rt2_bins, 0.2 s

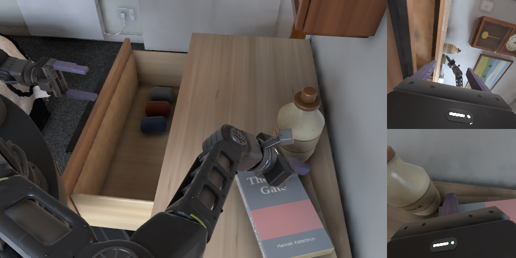R 630 -418 294, 75 -26 -61, -32 -95 0, 0. L 356 151 312, 59 -81 3, -3 1 100, 90. Camera 150 -638 944, 40 54 -74, 80 -60 -1

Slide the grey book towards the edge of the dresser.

0 121 143 128 128 128 128 255 144 96 130 132 129 112 46
